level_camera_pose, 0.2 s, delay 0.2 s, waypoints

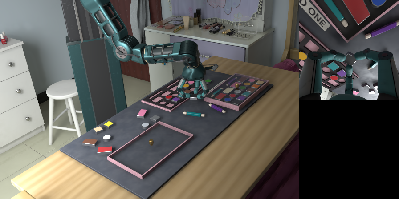R 123 690 1271, 0 100 0, -34 0 -94, 30, tips 0 -19 133, 21 12 137, -23 13 136. Base. Camera 730, -5 47 88, 100 10 0
R531672568500600500466500406030t500500500i500500500m500500500 B500500500

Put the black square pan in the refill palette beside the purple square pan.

R516670565500600500444500417015i491495494m509495495
